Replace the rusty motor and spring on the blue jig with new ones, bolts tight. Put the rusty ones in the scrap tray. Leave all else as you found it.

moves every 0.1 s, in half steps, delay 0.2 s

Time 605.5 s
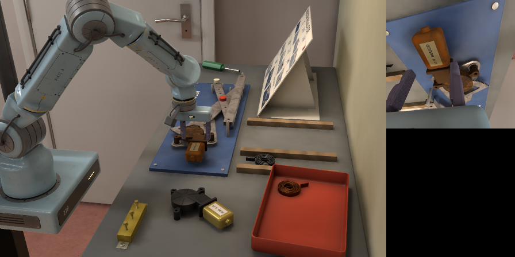C528 R491669557500600500402500518061e443567515

R503536510
R501546508
R499542504
R502530501500500500494
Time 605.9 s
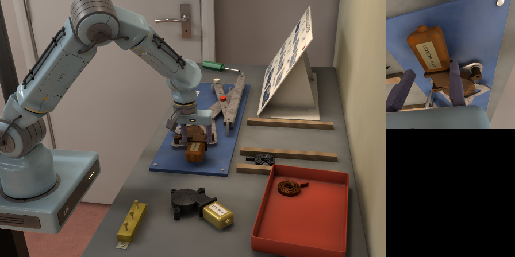C528 R492675558499600500402500519061e448571517

R504514498
R508504496
R507500498
hold
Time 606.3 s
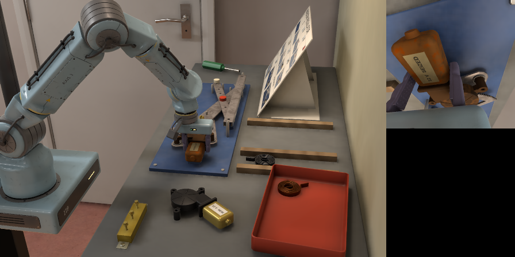C528 R492681559499600500402499519055e450573517

hold
R501500498500500500460
R501500498500500500460
R500500500500500500460
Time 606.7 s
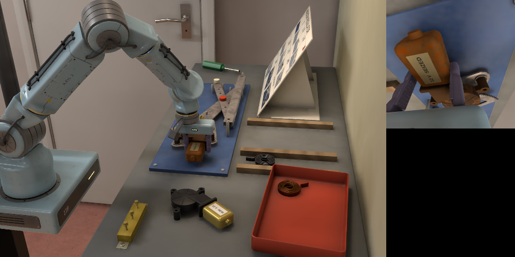C528 R493681558499600500402499519054e450573517

R500500500501500498490
R500500500501500498490
R501500498500500500490
hold
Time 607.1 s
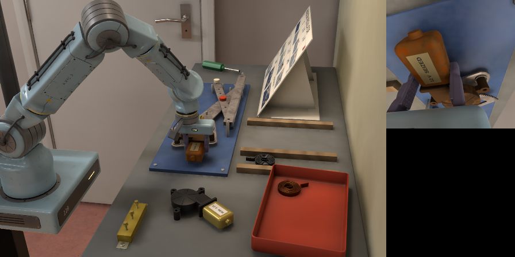C528 R493681558500600500402500519048e450573517

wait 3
R500496500
R500494500
R502488501
R502482501
R500478500
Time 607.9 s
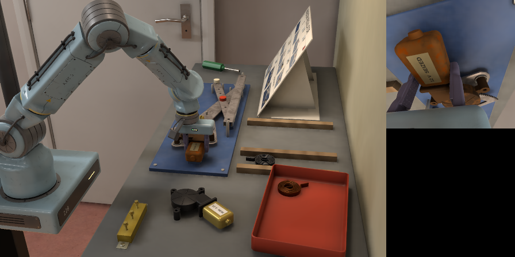C528 R493680558499600500402499519048e450573517

R501474498
R502454497
R509440489501502498500
R528448458501510498500
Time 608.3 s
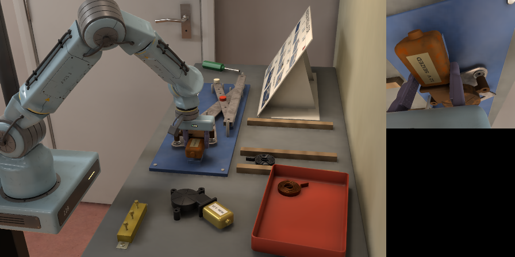C528 R493675558499600500402499519048e446570516

R551466428501516498500
R565482411502520501500
R564492408500520500500
R564498408501520498500e519530456
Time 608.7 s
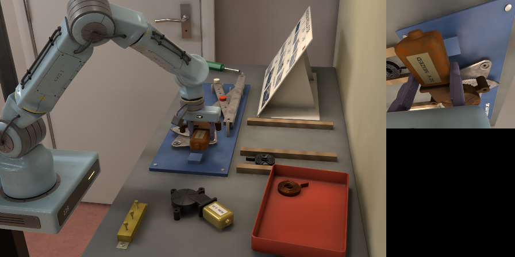C528 R501666547500600500404500527048e444569510

R564496408501520498500e520532458
R564496408501520498500e521534463
R563496410500520497500
R564498408498520499500
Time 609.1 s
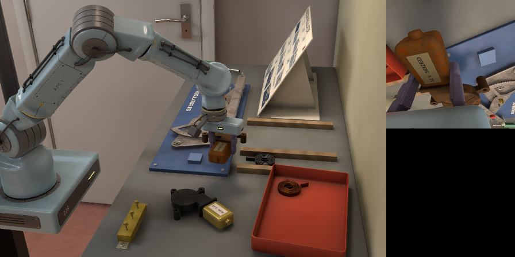C528 R515666527499600500409499542048e448576501

R564498408500520500500
R567496408501520498500
R564496408501520498500
R563496410501520498500
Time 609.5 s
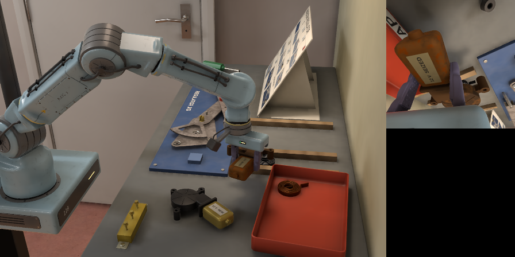C528 R527666509499600500415499553048e453583497

R562498414500520497500
R551502428500516497500
R542506444498512499500
R538508448498512499500
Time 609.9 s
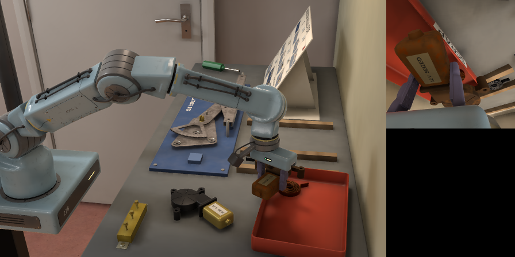C528 R543666487499600501426499567048e464601493

R532516459501510498500
R520526475
R510524487
R504508495498500499500
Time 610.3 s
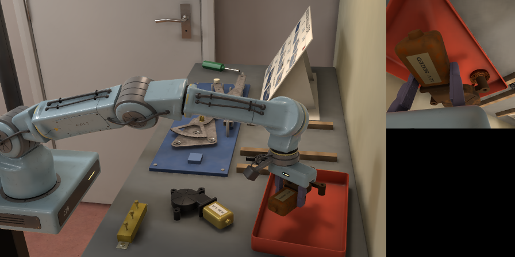C528 R549669478499600501431499572048e470614495

hold
hold
hold
hold
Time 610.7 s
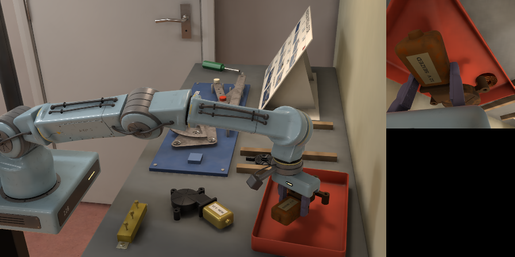C528 R551673476499600500431499573048e471619495

R498506503
R498518506500498497500
R498530506
R498536503
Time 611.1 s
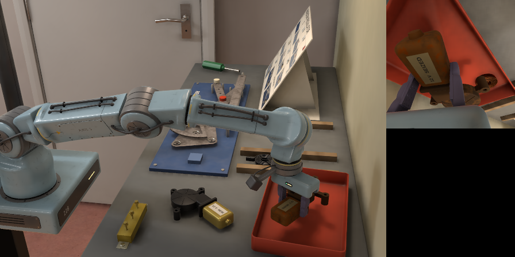C528 R550675477500600500431500572048e471618494

R500538500501500498500
R501534498
R501524498
R500514500
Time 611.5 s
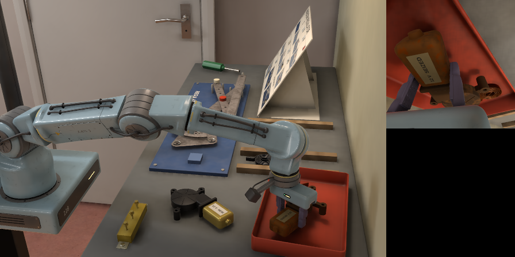C528 R550684477500600500431500572048e471620493

R500506500
hold
hold
R500500500500500500510
R500498500
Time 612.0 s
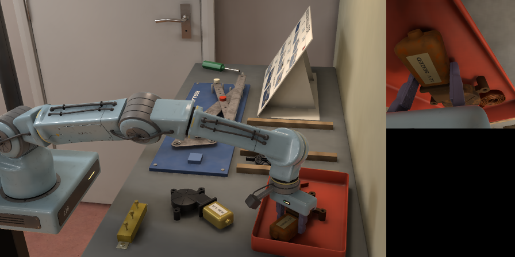C528 R550686477500600500431500572048e471621492

R498496503
R496494505
hold
hold
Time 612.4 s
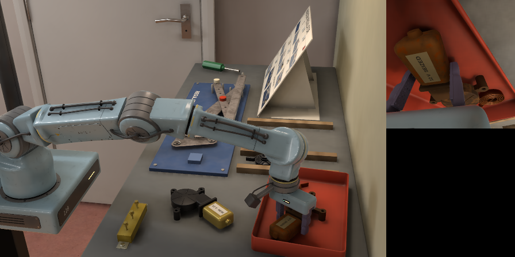C528 R550686477500600500431500572058e471620492

hold
R498478499
R494454501500498500503
R478432503500494500500e474442487
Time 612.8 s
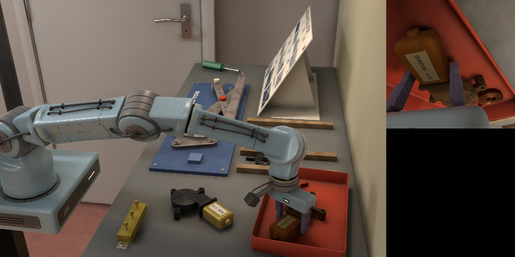C528 R549684478500600500431500572058e470618492

R458426505500484500500
R441442504500452500500
R431472507500418500500
R423492508500406500500
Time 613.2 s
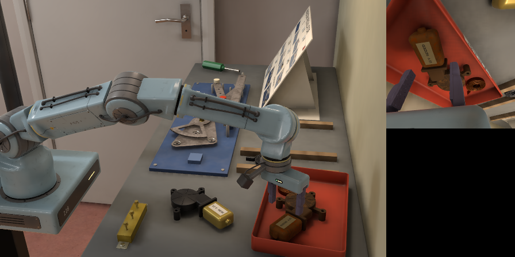C528 R543671478500600500423500564061e465607490

R414498509500410500500
R409500510499408502500e428444459
R408502507499404502500
R417508506502410501500
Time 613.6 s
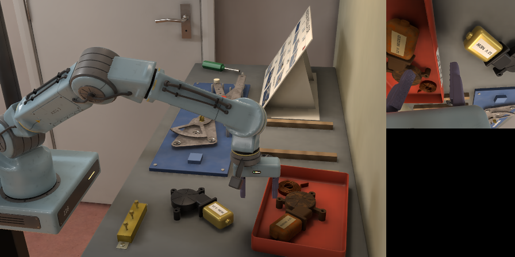C528 R523669481500600500400500491061e446587480

R425516508502424501500
R448528505502454501500
R468538503500482500500
R486530502
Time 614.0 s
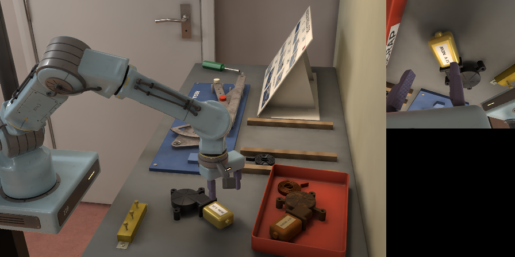C528 R508671482500600500419500442061e437582475

hold
hold
hold
R495510503502498501500
R490522510
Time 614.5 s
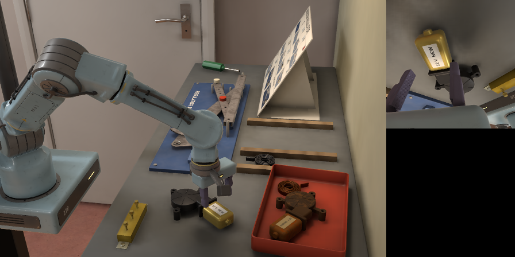C528 R505676482501600500421501439061e435582473

R490536510
R491544508
R493542505
R499530502498500499493
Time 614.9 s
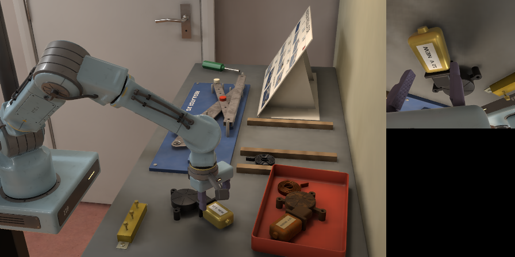C528 R503681484500600501421500438061e437585472

R503516502
R506504505
R506500505
hold
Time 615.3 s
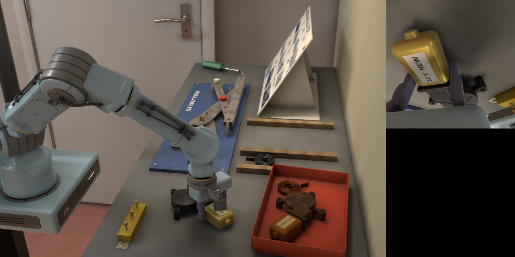C528 R503687485500600500421500438054e439587472

hold
R500500500500500500460
R500500500500500500460
R500500500500500500460
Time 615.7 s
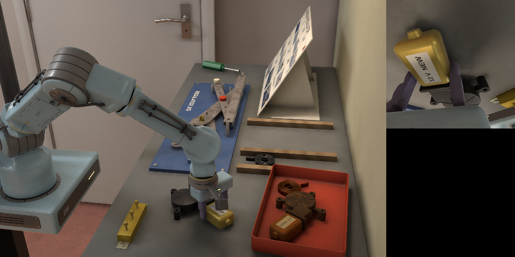C528 R504687485500600500421500438052e439587472

R500500500500500500490
R500500500500500500490
R500500500500500500490
hold
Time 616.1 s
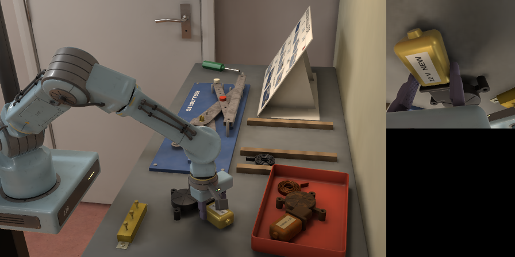C528 R504687485500600500421500438048e439587472

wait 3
R500478500e490494497
R500454503
R499426512
R495410526502502501500
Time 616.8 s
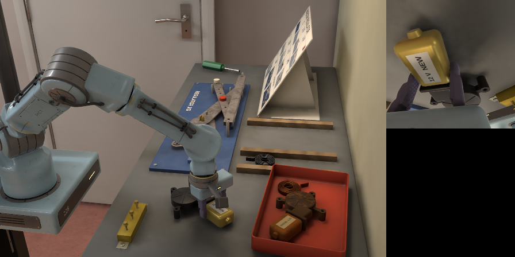C528 R504684485500600500421500438048e438586472

R492420549502514501500
R490442571502526501500
R489470585500532500500
R486486593501534498500
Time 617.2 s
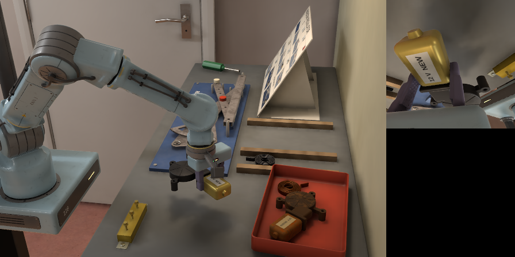C528 R502667495500600500415500447048e433575481

R485494595503532500500
R486496596503532500500
R486496596502530501500e515488545
R486496596502530501500
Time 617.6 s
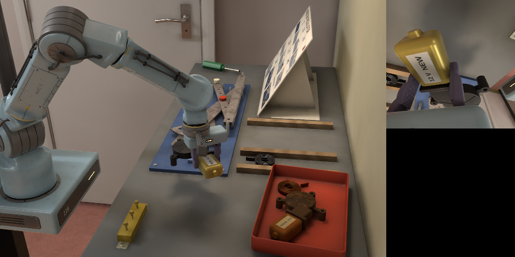C528 R500666513500600500406500467048e434570489

R485496595503532500500
R485496595501532498500
R485496595501534498500
R486502596501536498500
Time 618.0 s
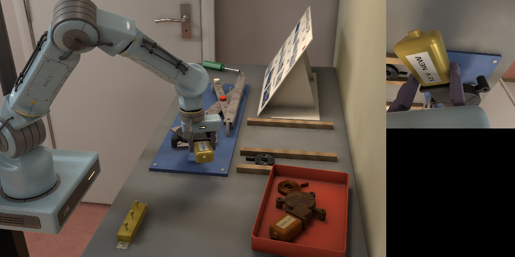C528 R496666537500600500400500494048e439567504

R488516587503532500500
R488530577502524501500
R492540549500512500500
R498540522
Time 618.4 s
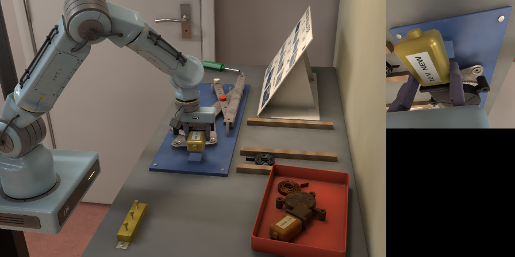C528 R493670556499600500402499518048e444568516

R499524504
hold
hold
hold
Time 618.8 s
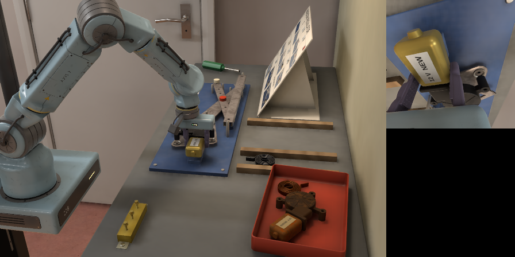C528 R493677558499600499402499519048e448570519

R502502501
R500508500504500498500
R500512500
R500512500501500498500
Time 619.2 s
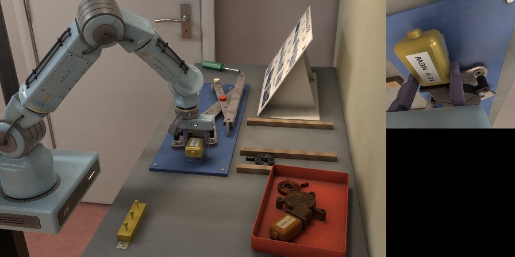C528 R493678559499600500402499519048e448571518

R500508500
R500506500
R500504500
R500504500
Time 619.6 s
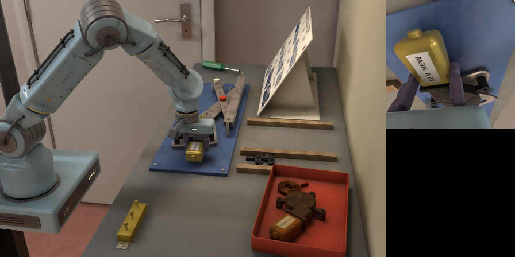C528 R493680559500600500402500519048e449572519

hold
hold
R501504498500502500510
R500502500
R497500500
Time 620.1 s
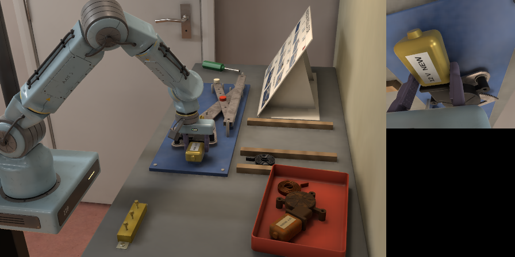C528 R493681559500600500402500519048e450572519

R494498501
R494498501
hold
hold
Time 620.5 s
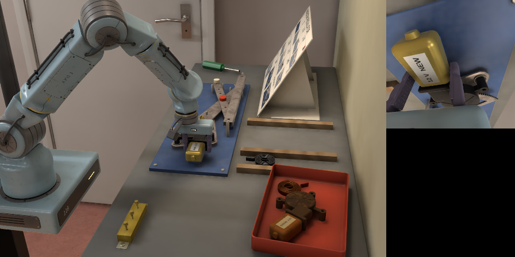C528 R492681559500600500402500520058e449572519

R500480500e492492491
R497458495500500500460
R485446470500510500460
R472448442500524500460
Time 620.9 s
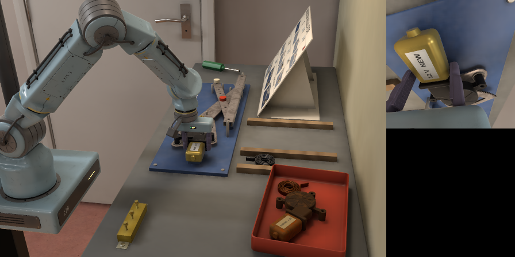C528 R492677559500600500402500520058e448571518

R460466418500542500466
R453486405500556500500
R450498398500560500500
R450500395500558500500
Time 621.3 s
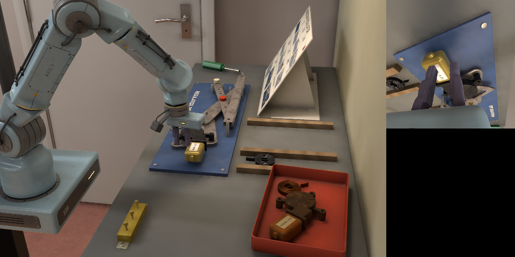C528 R485669545500600500409500542015e436562513

R450500398499556502500
R450500398499554502500
R449500397500554500500
R450502395500556500500
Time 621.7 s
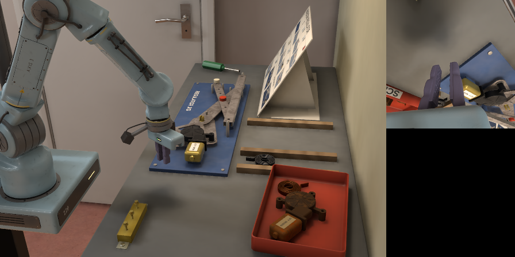C528 R474668522500600500436500577015e424556508

R454508403500556500500
R460516415500550500500
R472526442500530500500e499510469
R485532470e512514471
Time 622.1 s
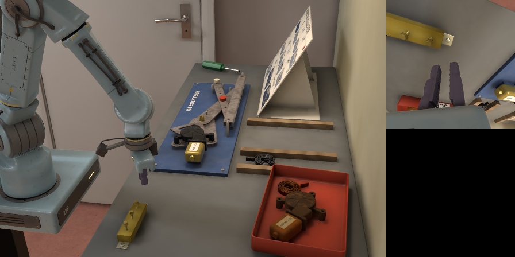C528 R462670498500600500477500597015e414554503

R496522489499502502500e514510485
Re507504498
hold
hold
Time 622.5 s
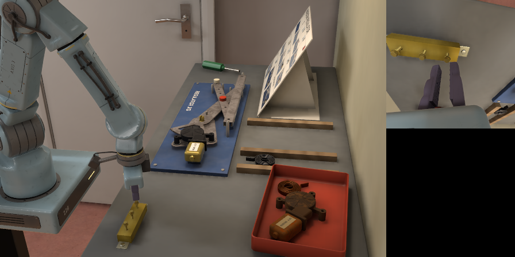C528 R461675494500600500482500598015e415555499

R502506501500526500500
R503512500500552500500
R504516498500566500500
R504516498500566500500
